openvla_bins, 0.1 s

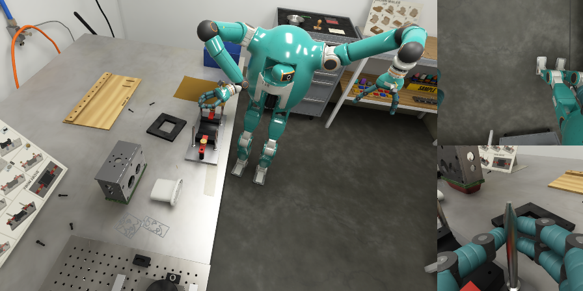R -80 -200 1204, -85 49 -20, -51 -68 53, 6, tips 0 -11 145, 12 12 146, -12 12 147. L 654 -170 1034, -7 66 74, -93 -31 19, 126, tips 0 75 145, 12 -74 147, -12 -74 147. Base. Camera 1804, 8 -66 -75

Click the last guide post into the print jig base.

128 130 130 128 128 128 0 128 128 128 128 129 129 128 127 128 128 128 128 128 128 128 255 128 128 128 128 128 128 128 128 128 128 128 128
